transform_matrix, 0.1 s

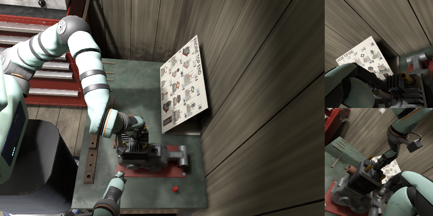R 475 -184 1081, 7 20 -98, 36 91 21, 14, tips 14 20 91, 14 58 92, 6 36 62. L 519 1 1068, -1 0 -100, -78 -62 1, 6, tips 13 -28 104, 20 -47 106, 6 -46 106. Base. Camera 512 -332 1797, 12 51 -85, 99 -2 13
right matrix: -0.928 0.364 0.075 0.475 0.372 0.907 0.198 -0.184 0.004 0.211 -0.977 1.081; gripper: 0.014; thumb: 0.014 0.020 0.091; index: 0.014 0.058 0.092; middle: 0.006 0.036 0.062
left matrix: 0.625 -0.781 -0.005 0.519 -0.781 -0.625 -0.002 0.001 -0.002 0.005 -1.000 1.068; gripper: 0.006; thumb: 0.013 -0.028 0.104; index: 0.020 -0.047 0.106; middle: 0.006 -0.046 0.106
base: 0.000 0.000 0.000

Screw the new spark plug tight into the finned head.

right matrix: -0.928 0.364 0.075 0.475 0.372 0.907 0.197 -0.184 0.004 0.211 -0.978 1.081
left matrix: 0.160 -0.987 -0.006 0.519 -0.987 -0.160 -0.002 0.001 0.001 0.006 -1.000 1.068; gripper: 0.000; thumb: 0.013 -0.041 0.100; index: 0.018 -0.038 0.103; middle: 0.005 -0.043 0.103
